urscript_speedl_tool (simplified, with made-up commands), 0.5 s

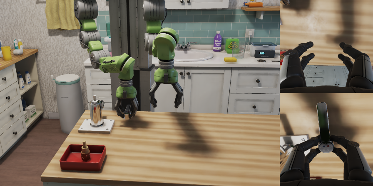R -71 580 1229, 0 100 0, 99 0 -13, 16, tips 20 -15 144, 18 17 145, -18 17 145, -18 -18 145. L 97 445 1046, 0 100 1, 99 0 -11, 70, tips 19 43 147, 18 -43 147, -18 -43 147, -18 43 146. Base. Camera 633, -1 36 93, 100 2 0

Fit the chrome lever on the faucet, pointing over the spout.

right: speedl(in_tool([-0.003, -0.009, -0.211, 0.00, 0.00, 0.00]), a=5)
right: rq_move(255)
right: set_thumb([0.000, 0.021, -0.025])
right: set_index([0.000, -0.021, -0.039])
right: set_middle([0.000, -0.021, -0.039])
right: set_ring([0.000, 0.022, -0.039])
left: speedl(in_tool([0.000, 0.000, 0.000, 0.00, 0.00, 0.00]), a=5)
left: rq_move(113)
left: set_thumb([0.000, 0.000, 0.000])
left: set_index([0.000, 0.000, 0.000])
left: set_middle([0.000, 0.000, 0.000])
left: set_ring([0.000, 0.000, 0.000])
set_base([0.000, 0.000, 0.000])
